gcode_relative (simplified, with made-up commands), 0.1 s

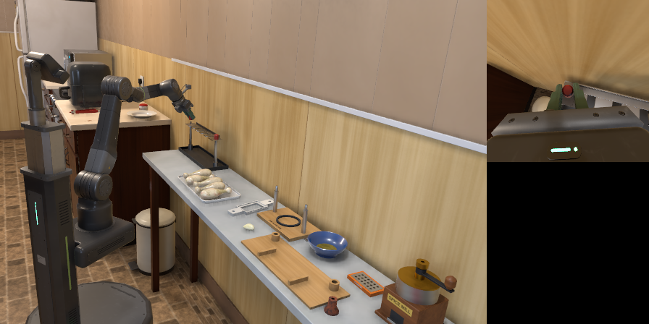R 752 -5 195, 63 -15 -76, -23 -97 0, 21. Base. Camera -1105 -1330 691, 84 45 -31, 48 -87 6

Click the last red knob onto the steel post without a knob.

G91 G1 X0.0 Y0.0 Z-4.9 A0.0 B0.0 C0.0 S0.0
